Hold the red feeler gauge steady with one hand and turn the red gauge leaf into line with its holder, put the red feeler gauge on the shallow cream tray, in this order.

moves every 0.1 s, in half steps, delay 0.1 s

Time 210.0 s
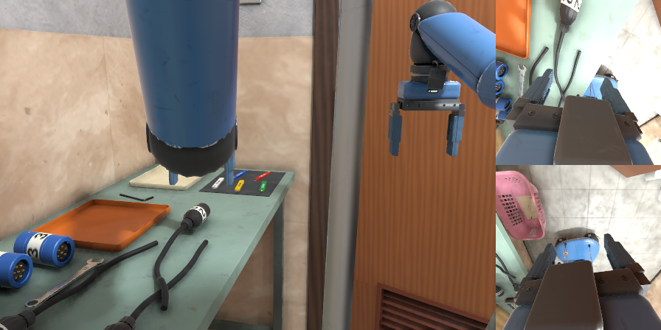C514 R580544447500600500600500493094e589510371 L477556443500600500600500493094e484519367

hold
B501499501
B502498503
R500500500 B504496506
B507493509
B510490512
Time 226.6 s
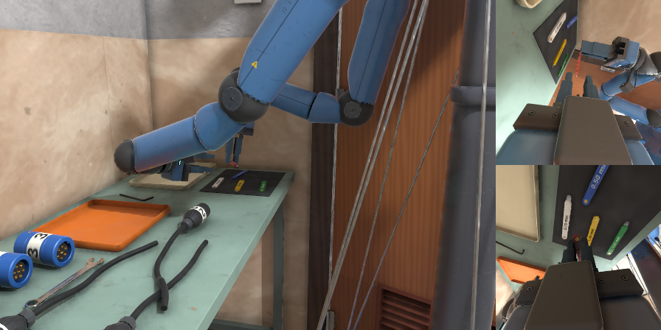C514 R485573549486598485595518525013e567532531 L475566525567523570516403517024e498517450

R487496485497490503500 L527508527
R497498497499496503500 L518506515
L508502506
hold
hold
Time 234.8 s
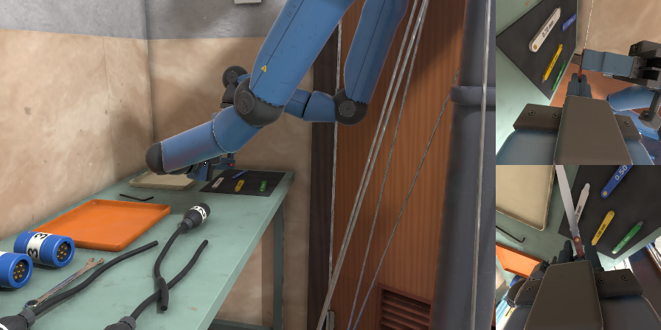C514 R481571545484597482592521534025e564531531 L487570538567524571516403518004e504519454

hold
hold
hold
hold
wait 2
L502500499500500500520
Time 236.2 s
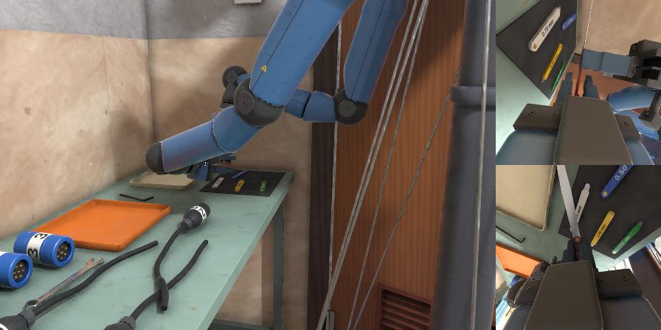C514 R481571546484597482592521534013e564531531 L487570538567524570516403518024e505519454

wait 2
L491496490
R498500501 L480492477
R488502508501504497500 L464488461
R472506517504510494500 L452484448
R448512529508518491500 L446480444
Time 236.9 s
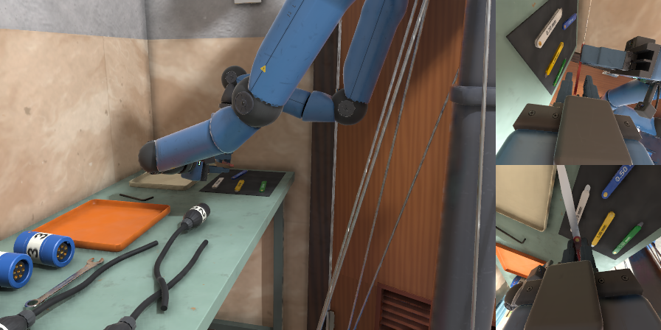C514 R480571546485597483592520533013e563531532 L483569533567524571516403518024e503519452

R431516541509524489500 L449480445
R424516545511526488500 L459484458
R425516547511528488500 L474490472500500500500
R427516547511528488500 L489496487
R430514543512526490500
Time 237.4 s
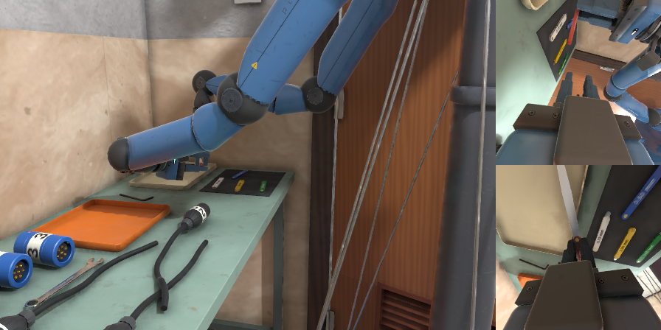C514 R462576557493600493599507513013e542522538 L470564521567524571516403518024e497517447

R443510533508520493500
R463506522504514494500
R483502512503508497500
hold
hold
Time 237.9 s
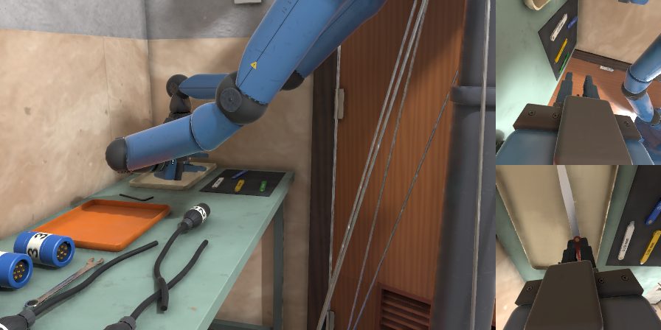C514 R449579565500600500600500496013e525509543 L470564520567524571516403518024e497517447

hold
hold
R499508504
R501520508
R502532506
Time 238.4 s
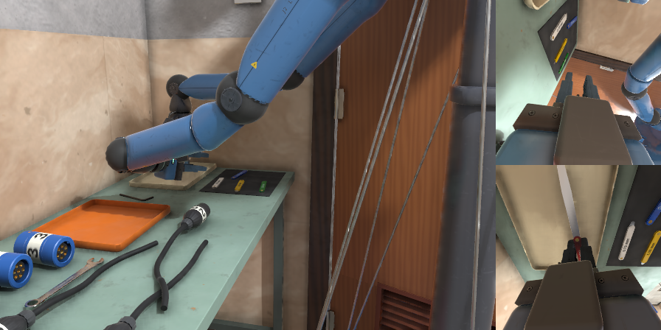C514 R449580566500600500600500496013e525508543 L470564520567524571516403518024e497517447

R501540502
R500534500
R500522500
R500510500
R500504500
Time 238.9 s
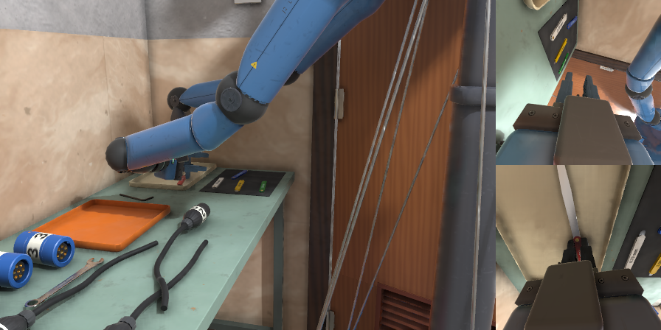C514 R449588566500600500600500496013e522506544 L470564520567524571516403518024e497517447

hold
hold
R500500500500500500505
R500498500500500500513
hold
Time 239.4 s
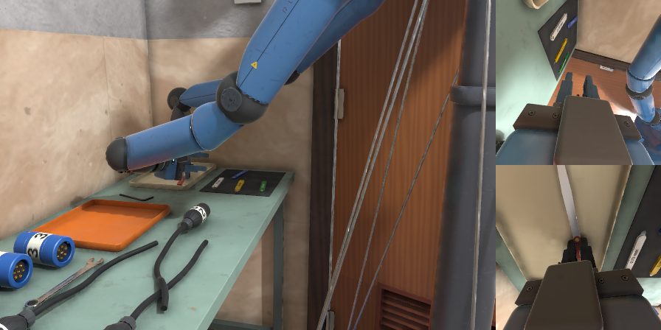C514 R449588566500600500600500496013e522506544 L470564520567524571516403518024e497517447

hold
hold
R502496499500500500504
R502484499
R500470500500500500530
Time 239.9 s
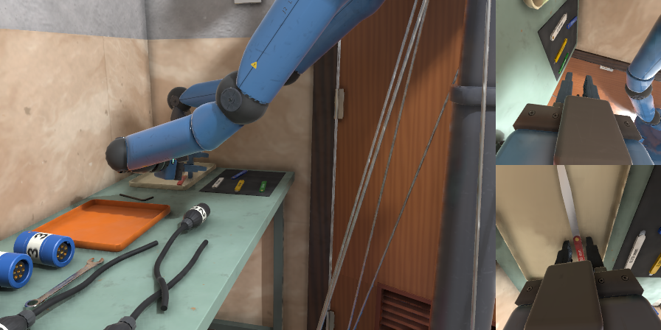C514 R449587566500600500600500496030e522506544 L470564520567524571516403518024e497517447

R500448500
R502428499
R502420499
R502422499
R500440500
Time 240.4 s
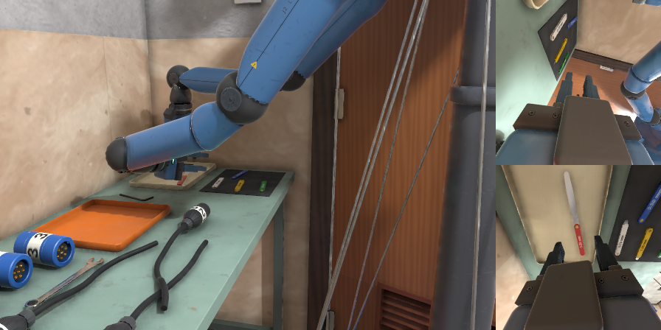C514 R449570566500600500600500496060e526510543 L470564520567524571516403518024e497517447

R498462501
R500480500
hold
hold
hold
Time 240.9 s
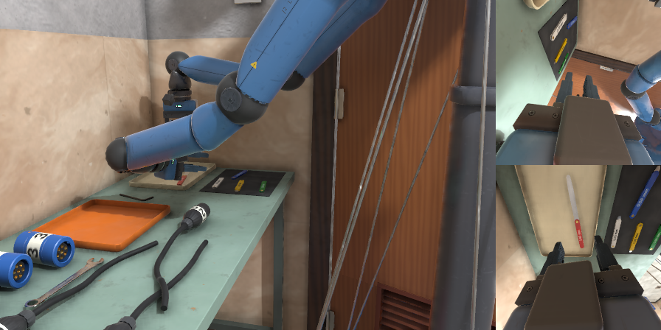C514 R449563566500600500600500496060e526509543 L470564520567524571516403518024e497517447

hold
hold
hold
hold
hold
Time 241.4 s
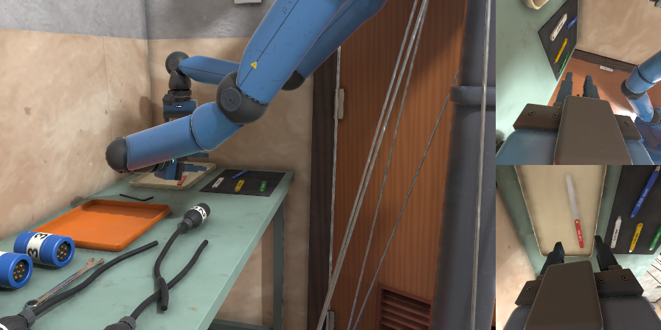C514 R449563566500600500600500496060e526509543 L470564520567524571516403518024e497517447

hold
hold
hold
hold
hold
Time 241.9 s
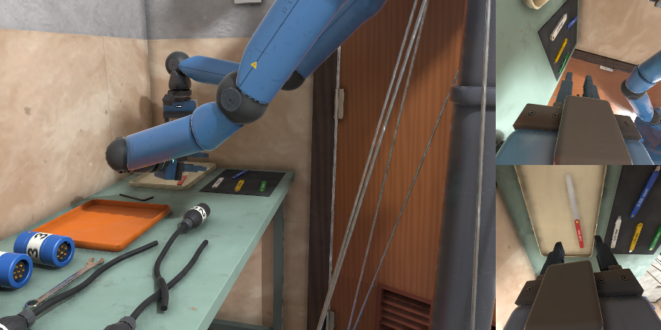C514 R449563566500600500600500496060e526509543 L470564520567524571516403518024e497517447

done
